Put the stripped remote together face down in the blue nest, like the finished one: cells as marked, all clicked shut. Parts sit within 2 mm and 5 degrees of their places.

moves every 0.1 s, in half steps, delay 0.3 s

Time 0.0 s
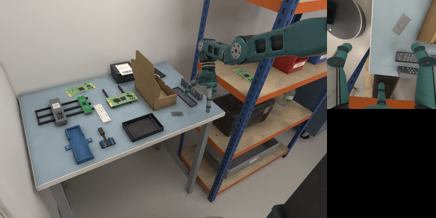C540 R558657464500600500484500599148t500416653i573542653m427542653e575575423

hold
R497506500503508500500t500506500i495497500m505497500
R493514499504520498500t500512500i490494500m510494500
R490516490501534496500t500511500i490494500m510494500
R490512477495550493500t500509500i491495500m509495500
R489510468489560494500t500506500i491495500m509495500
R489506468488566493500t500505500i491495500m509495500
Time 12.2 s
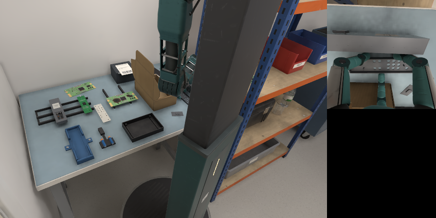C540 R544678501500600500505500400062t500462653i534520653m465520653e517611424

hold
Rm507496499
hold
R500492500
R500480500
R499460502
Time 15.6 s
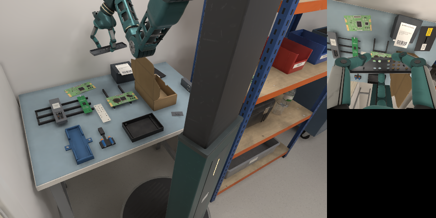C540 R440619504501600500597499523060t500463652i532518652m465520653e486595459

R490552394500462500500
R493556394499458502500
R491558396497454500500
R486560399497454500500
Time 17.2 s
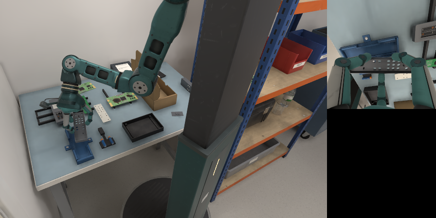C540 R423663411500600500510500600060t500463652i532518652m465520653e490609418

R500514500
R502506501500500500500
hold
R500500500
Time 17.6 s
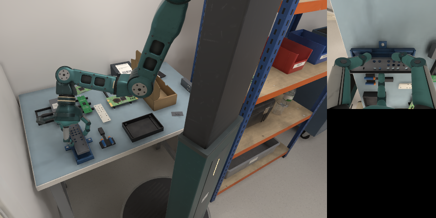C540 R423668404500600500498500600060t500463652i532518652m465520653e489608417

hold
hold
hold
R497508503
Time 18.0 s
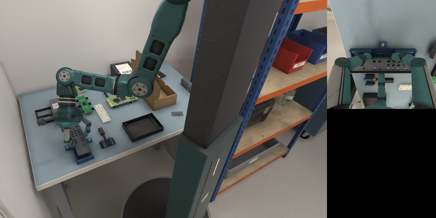C540 R423669404500600500498500600060t500463652i532518652m465520653e489608417

R495516503503500500500
R496518502
R498518499
R500514500
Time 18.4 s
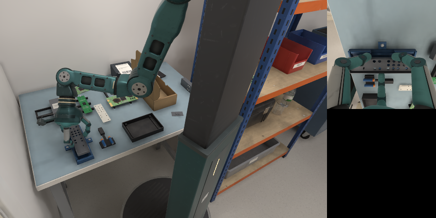C540 R423670405500600500499500600060t500463652i532518652m465520653e489608417

R500510500
R500506500
R500504500
hold
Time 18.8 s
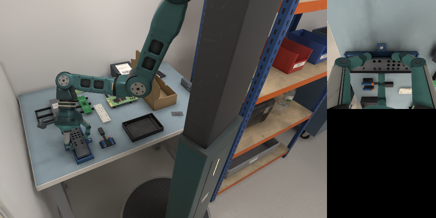C540 R423673405501600501498499600060t500463652i532518652m465520653e487608417

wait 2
R500500500t500501500i498499500m504498500
R498500499t500499500i500500501m501500500
R498496499i501501500m499500500
R498492499t500498500i502501500m499501500
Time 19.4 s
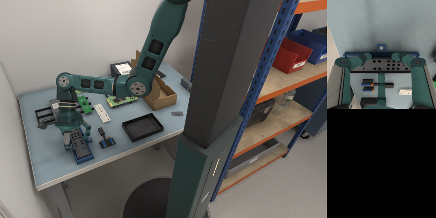C540 R423674405500600501498499600060t500463652i532518652m465520653e487608417

R498486499t500497500i502501499m498501499
R500480500t500497500i503502500m498501500
R500474500t500496500i504502500
R500472500m500500499
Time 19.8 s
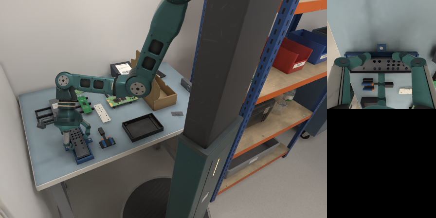C540 R422673404500600501498499600063t500462652i533519653m463521653e487608417

R500478500m501500500
R500488500
R500494500t500499500
R500496500
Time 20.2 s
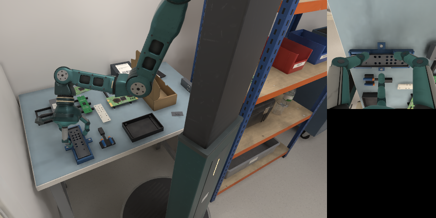C540 R422667404500600501499499600069t500458652i537521653m462522653e488608417

hold
hold
hold
Rt500498501i502501500m498501500
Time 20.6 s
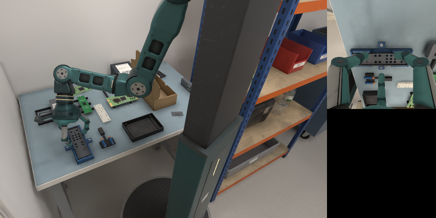C540 R422666404500600501498499600070t500457652i537521653m462522653e488608417

Rt500488503i511506502m490506502
Rt500474503i523513502m477513502
Rt500468501i531518500m470518500
Rt500473498i526515498m474515498
Rt500482497m484509497
hold
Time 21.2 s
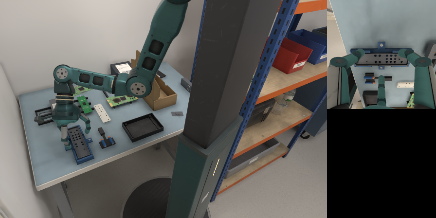C540 R422666404500600501498499600104t500439656i552530655m448530655e488608417

hold
hold
hold
R502486507500504500500t500511500i496498500m505497500
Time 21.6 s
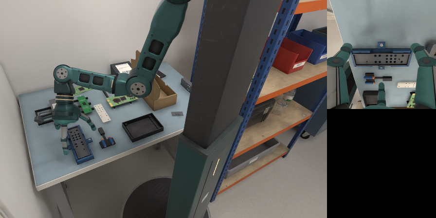C540 R422666404500600501498499600148t500416653i572542653m427542653e488608417

R506476518500510500500t500513500i491495500m510495500
R515482548500528500500t500511500i490494500m510494500
R526492580500546500500t500507499i491495499m509495499
R531496599500558500500t500505500i491495500m509495500
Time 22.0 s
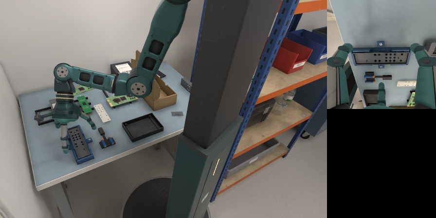C540 R423663406500600501502499600139t500424653i568539653m432539653e489608418

R533498606500564500500t500505500i491495500m510494500
R535500607500566500500t500505500i490494500m510494500
R535502607502566501500t500507500i490494500m510494500
R535508607502566501500t500508500i490494500m510494500
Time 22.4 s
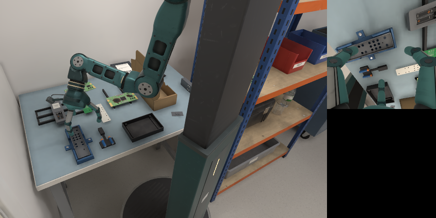C540 R428662423501600500536500593119t500432653i558534653m442533653e496610420

R533516606501562498500t500508500i490494500m510494500
R529532592501542498500t500508500i490494499m510494498
R522544574503522500500t500508500i490494494m510494493
R513546544t500508500i490494490m510494490
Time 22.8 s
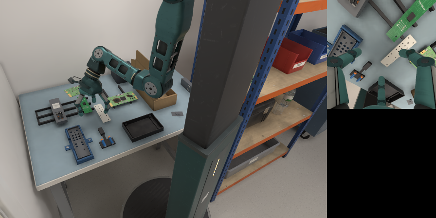C540 R435663446500600499576501565095t500440653i546527653m454526653e503611421

R505540519503502500500t500509500i495497493m505497493
R501524506t500512494i497498494m503498495
R500510500t500512490
Rt500506497i497498497m503499498
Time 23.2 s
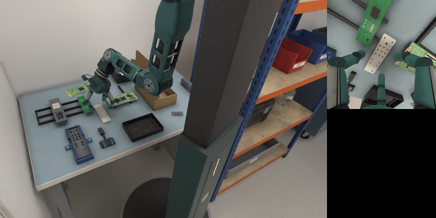C540 R440672460500600499585500552068t500450653i533519646m467519645e503611424

Rt500501503i495497498m504498498
Rt500501498i500500501m499500500
Rt500503498i499499500m501499500
Rt500504496i498499499m502499499
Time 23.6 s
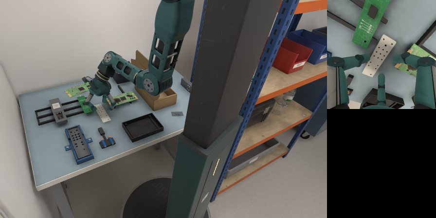C540 R440674460500600500585500552057t500461646i531518641m470518642e503611424

Rt500501496i501501500m499501500
Rt500499497
Rt500499497i503502501m497502501
R500502500t500500499
R500510500
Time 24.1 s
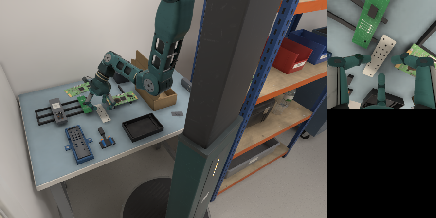C540 R440674460500600500585500552052t500464643i529517641m471517641e503611424

R500520500
R500524500
R500522500
R500518500
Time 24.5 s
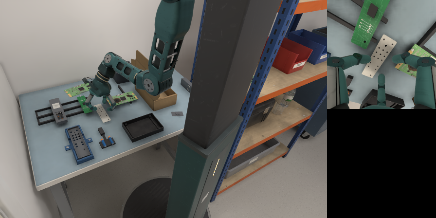C540 R440676460500600500585500552056t500464642i531518642m469518642e503611424

R500514500
R500508500
hold
hold
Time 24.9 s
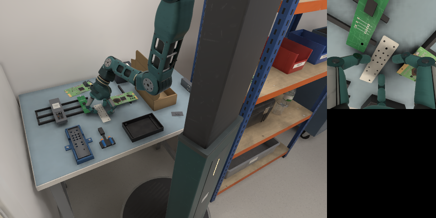C540 R440681460500600500585500552056t500464642i531518642m469518642e502611425

R500504500t500502498i498499496m502499496
R500506500t500509495i493496495m507496495
R500506500t500512495i490494495m510494495
Rt500508498i491495498m509495498
Rt500497502i499500499m501499499
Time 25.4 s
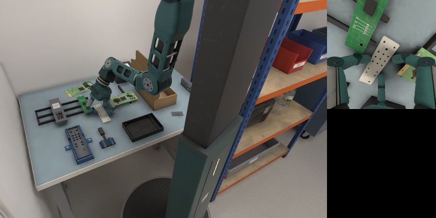C540 R440681460500600500585500552055t500464641i531518641m469518641e502611425

R501506498t500502497i495497496m505497496
Rt500503496i494497496m506497496
hold
hold
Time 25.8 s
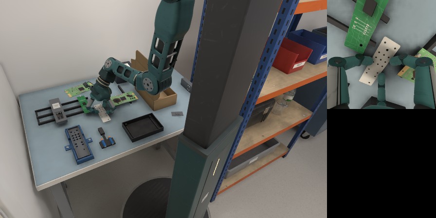C540 R440681460500600500585500552043t500470639i525515638m475515638e502610425

hold
hold
R501488498
R500474497
R496454489
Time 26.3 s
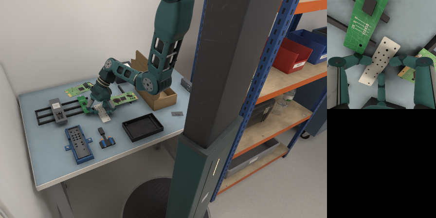C540 R440682460500600500585500552043t500468637i524514636m476514636e502610425

R493442474
R484444443
R474456415
R467472397
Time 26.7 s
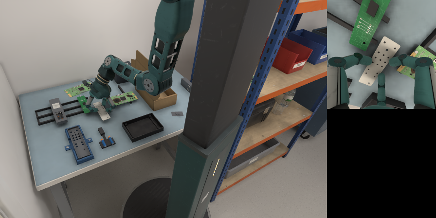C540 R439677459500600500585500552042t500468637i524514636m476514636e503611424

R465486390
R465496390
R467504394499502502500
R471508408
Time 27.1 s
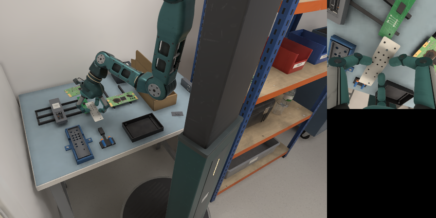C540 R434667442500600501585499552042t500468637i524514636m476514636e507611419

R477512423
R484518449
R491522473
R496516489
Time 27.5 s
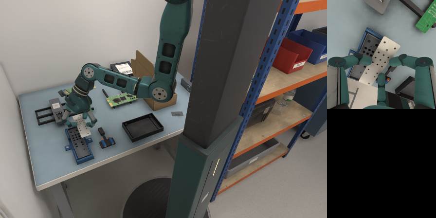C540 R427667420500600501586499551042t500468637i524514636m476514636e507612416

hold
R500502500
hold
hold
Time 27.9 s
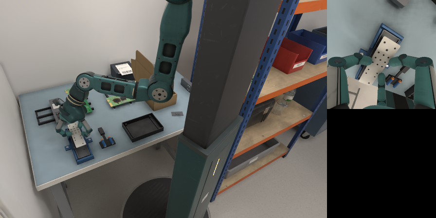C540 R425671412500600500586500551042t500468637i524514636m476514636e506611416

hold
hold
R500508500497500503500
R500518500496500505500
R503522500497500503500
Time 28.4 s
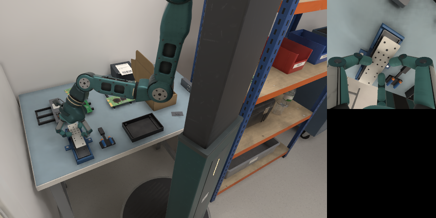C540 R425671412500600500586500551042t500468637i524514636m476514636e506611416

R500520500
R500516500
R498510499
R500506500
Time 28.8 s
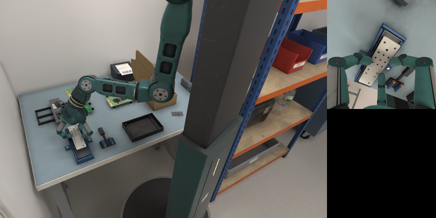C540 R425674412498600498586503551042t500468637i524514636m476514636e507612416

hold
hold
R500500500
hold
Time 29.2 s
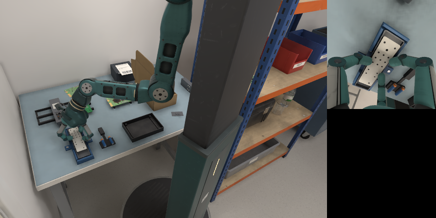C540 R425677412498600498586503551042t500468637i524514636m476514636e507611416

hold
Rt500505498i497498498m504498498
Rt500502501i501500501m500500501
Rt500499502i505503504m495503504
Rt500497503i507504505m493504505
Ri508504505m493504505
R500502500i507504504m494504504
Rm494503503
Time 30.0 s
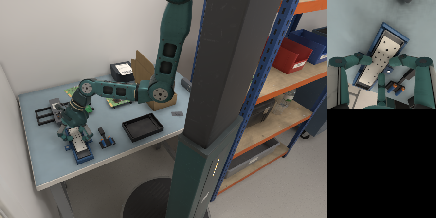C540 R425677412497600498586503551043t500468638i525514637m475514637e507611416

Ri505503503
Ri505503502m495503502
R503506500t500500501m495503502
R503504500t500499501
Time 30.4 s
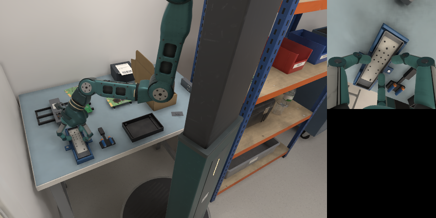C540 R424676412497600499586503551053t500465640i530517641m471517640e506611416

R503502500
R503500500i503502502
R503500500
Ri501501501m499500501
Ri500500501m500500501
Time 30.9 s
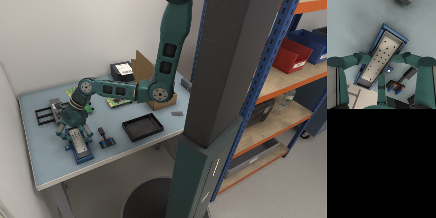C540 R424676412497600499586503551058t500464641i533519642m467519641e506611416

Ri499500500m501499500
Ri499499500m502499500
hold
R499492502t500504496i494496494m506496494
R499474504t500510495i489494494m511494494
R495462522t500510496i489494495m511494495
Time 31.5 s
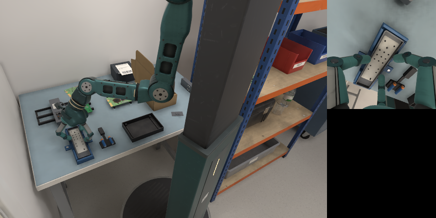C540 R425676412497600499586503551059t500464641i533519642m467519642e507611416

R493462553t500507498i491495498m509495498
R486470581
R483482601501500498500t500502500
R481492610t500503500
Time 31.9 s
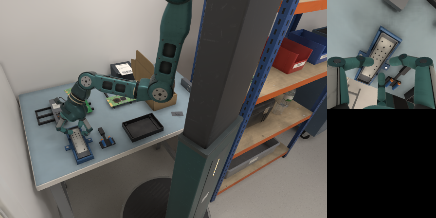C540 R424670415497600498586503551037t500473637i523513637m477513637e507611416

R481496610501500498500
R482500609503500497500
R482502609
R485504606
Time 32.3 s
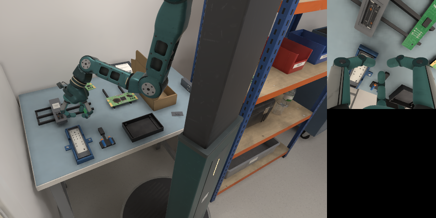C540 R420666440498600498586502551029t500477636i519511636m481511636e496610423

R485508596501500498500
R488514575
R492520548
R497520523
